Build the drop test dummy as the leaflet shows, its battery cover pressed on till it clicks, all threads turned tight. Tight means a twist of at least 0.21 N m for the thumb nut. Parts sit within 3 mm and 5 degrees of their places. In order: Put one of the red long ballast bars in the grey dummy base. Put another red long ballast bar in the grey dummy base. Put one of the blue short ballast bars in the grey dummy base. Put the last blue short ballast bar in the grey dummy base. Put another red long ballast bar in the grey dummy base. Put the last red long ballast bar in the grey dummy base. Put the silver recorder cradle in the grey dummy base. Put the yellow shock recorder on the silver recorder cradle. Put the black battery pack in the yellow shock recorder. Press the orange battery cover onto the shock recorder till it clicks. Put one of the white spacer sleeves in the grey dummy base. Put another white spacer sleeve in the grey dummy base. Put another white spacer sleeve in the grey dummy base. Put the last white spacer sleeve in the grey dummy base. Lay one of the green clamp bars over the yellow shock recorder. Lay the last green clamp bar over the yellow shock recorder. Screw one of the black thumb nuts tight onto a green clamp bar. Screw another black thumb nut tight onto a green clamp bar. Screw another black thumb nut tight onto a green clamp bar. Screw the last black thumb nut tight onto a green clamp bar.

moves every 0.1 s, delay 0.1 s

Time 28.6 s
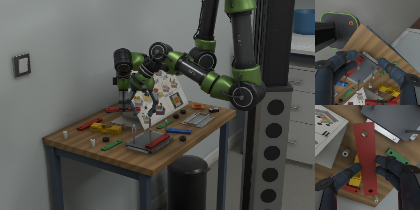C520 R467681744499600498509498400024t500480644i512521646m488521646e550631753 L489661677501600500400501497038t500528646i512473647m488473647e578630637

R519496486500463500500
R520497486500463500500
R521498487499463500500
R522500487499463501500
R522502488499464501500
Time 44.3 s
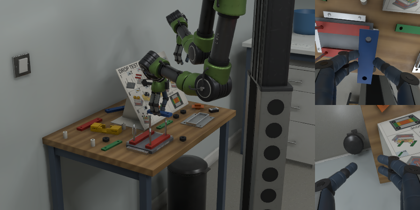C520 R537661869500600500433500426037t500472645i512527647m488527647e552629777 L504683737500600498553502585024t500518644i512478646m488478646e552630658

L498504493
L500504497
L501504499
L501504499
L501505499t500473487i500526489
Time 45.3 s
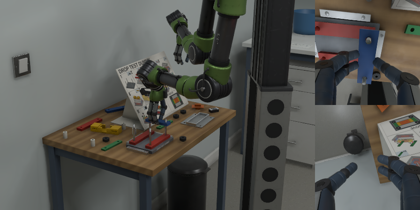C520 R537661869500600500433500426037t500472645i512527647m488527647e552629777 L503693735500600497553502585024t500518644i512478646m488478646e552630657

L501530499
L501523499
L501514499t500479491i500520493m500519493
Lt500493498i500507498m500507498
Lt500501500i500499500m500499500
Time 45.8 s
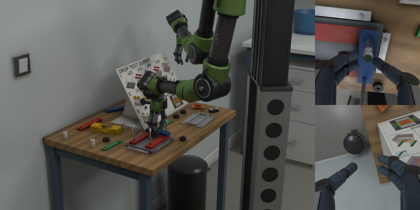C520 R537661869500600500433500426037t500472645i512527647m488527647e552629777 L503703735500600497553502585024t500519644i512478646m488478646e551630658

Lt500502500i500498500m500498500
L501499499t500503500i500497500m500497500
Lt500503500i500496500m500496500
Li500497500m500497500
Lt500504500i500499500m500499500
Lt500504500
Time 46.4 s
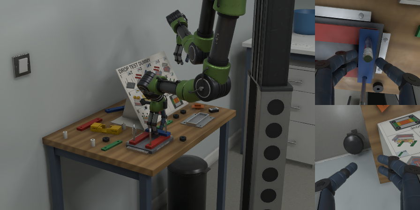C520 R537661869500600500433500426037t500472645i512527647m488527647e552629777 L503703735500600497553502585034t500524645i512473647m488473647e551630658

L501494499
L501485499
L501472499t500501501
L501460499
L501457499500504500500
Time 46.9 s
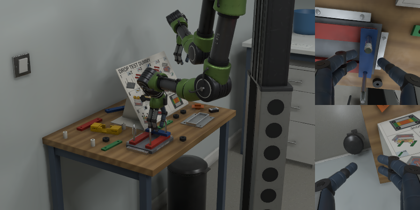C520 R537661869500600500433500426037t500472645i512527647m488527647e552629777 L503698735500600497553502585038t500528645i512473647m488473647e552630658

L500462500501512499500
L497472501501521497500t500497499i500502500m500502500
L492480504502529496500t500488496i500508498m500508498
L488486506503534496500t500496499i500502500m500502500
L485487508504536496500t500490497i500508498m500508498
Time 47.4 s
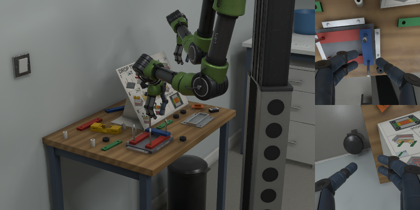C520 R537661869500600500433500426037t500472645i512527647m488527647e552629777 L502685735502600499572499569028t500521644i512477646m488477646e549629660

L478488513506536497500t500504502i500499501m500499501
L469487522509534500500i500499501m500499501
L459488530512533505500
L452488536514532509500
L449489536515532512500
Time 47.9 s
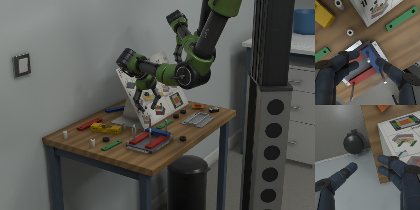C520 R537661869500600500433500426037t500472645i512527647m488527647e552629777 L489680744503600509596495526030t500524645i512477647m488477647e535623673

L450489532513532514500
L453489525511533514500
L457489519509534514500
L461489514507534514500
L464489511506535513500
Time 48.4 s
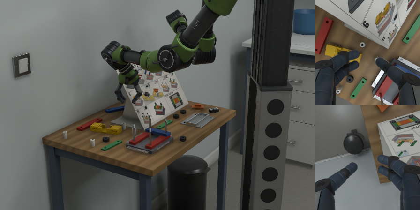C520 R537661869500600500433500426037t500472645i512527647m488527647e552629777 L469676756494596527597512479030t500524645i512477647m488477647e520611685

L467489507504535513500
L470488503503536511500
L473488499501536510500
L476486495500537508500
L480485491499537506500
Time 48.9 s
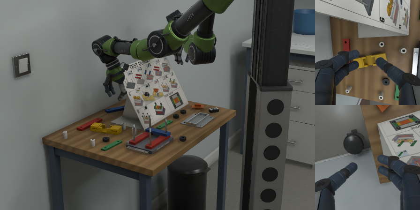C520 R537661869500600500433500426037t500472645i512527647m488527647e552629777 L455672759495593535572528436030t500524645i512477647m488477647e510599693

L483483487498537504500
L486482484497537502500
L487480481497537500500
L488478479498538498500
L489476476499538497500
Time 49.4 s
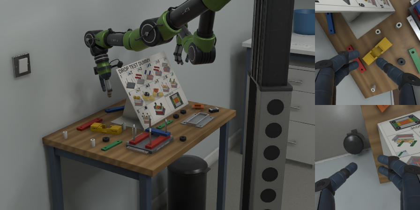C520 R537661869500600500433500426037t500472645i512527647m488527647e552629777 L448665754510594532528528408030t500524645i512477647m488477647e503590697

L490475474501537496500
L491474471502537495500
L490475472505536496500
L487477474508536498500
L484480478512535500500
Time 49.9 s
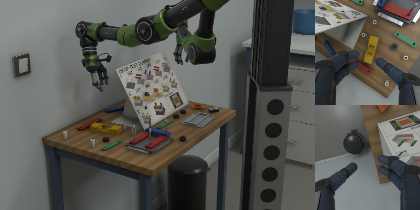C520 R537661869500600500433500426037t500472645i512527647m488527647e552629777 L443655743530592524479531407030t500524645i512477647m488477647e499587694

L481481481515534502500
L480483482516534504500
L481484482517533505500
L482484482518533506500
L484484481519532506500
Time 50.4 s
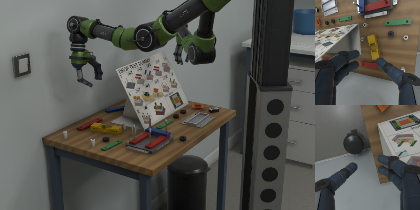C520 R537661869500600500433500426037t500472645i512527647m488527647e552629777 L435648736540588526438546437030t500524645i512477647m488477647e498592687

L487484481519532506500
L489484482519532507500
L492485484518529506500
L495487488515524506500
L499490492511516504500
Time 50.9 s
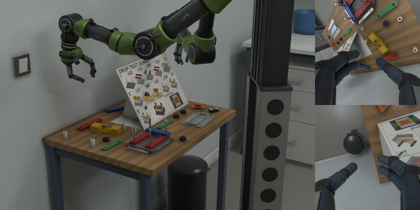C520 R537661869500600500433500426037t500472645i512527647m488527647e552629777 L430641729545584530415551484030t500524645i512477647m488477647e497597678

hold
L501497498
L501499499501501500500
hold
hold
hold
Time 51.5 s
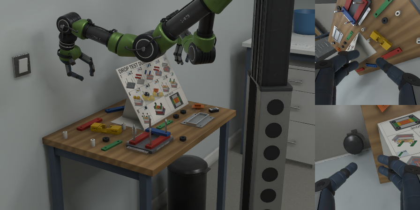C520 R537661869500600500433500426037t500472645i512527647m488527647e552629777 L429640728546583531413549497030t500524645i512477647m488477647e497598675

B500499493
B499496481
B497493466
B496490453
B496488442
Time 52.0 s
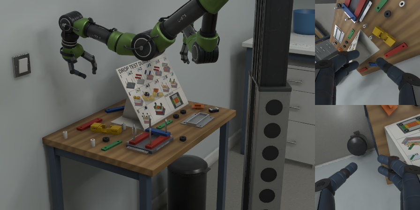C520 R548661873500600500428500430037t500472645i512527647m488527647e557629780 L432640739548583528413549503030t500524645i512477647m488477647e497598681

B495486433
B494485427
B494485424
B494485423
B494485424
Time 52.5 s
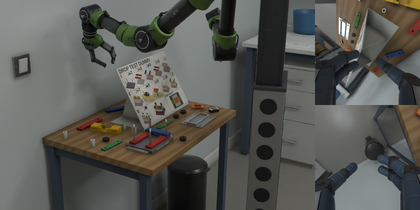C520 R596662883500600500413500451037t500472645i512527647m488527647e579629790 L450640784553583515416549524030t500524645i512477647m488477647e497598709

B494486429
B495488437
B496489447
B497492459
L499499497 B498494473
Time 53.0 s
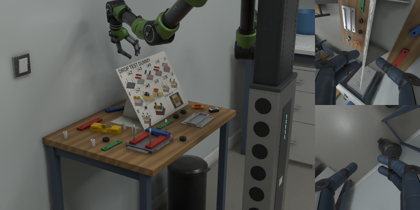C520 R640662882499600500404499472037t500472645i512527647m488527647e603629795 L475640818555583502424549543030t500524645i512477647m488477647e504598736

B499498487
hold
hold
hold
hold
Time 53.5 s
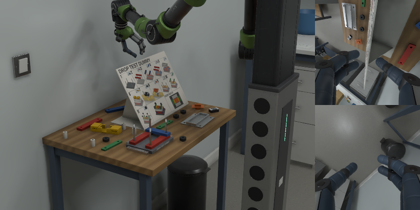C520 R646661880500600500403500475037t500472645i512527647m488527647e608629795 L479640822556583500426549545030t500524645i512477647m488477647e506598741

hold
L506509499t500499500i500501500m500501500
L509518498t500494498i500505499m500505499
L511525495t500497500i500503500m500503500
L511524493t500494498i500505498m500505498
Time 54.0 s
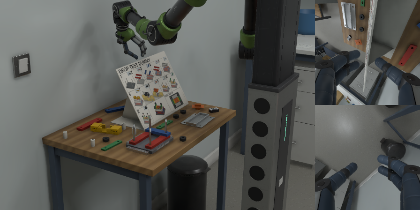C520 R647662880500600500403500475037t500472645i512527647m488527647e609629795 L481643822555583500426549545025t500521645i512479646m488479646e507599741

L510519493t500501501i500500501m500500501
L508514494t500496499i500504499m500504499
L505508496t500500501i500501501m500501501
L503504497t500497501i500504500m500504500
Lt500498501i500504501m500504501
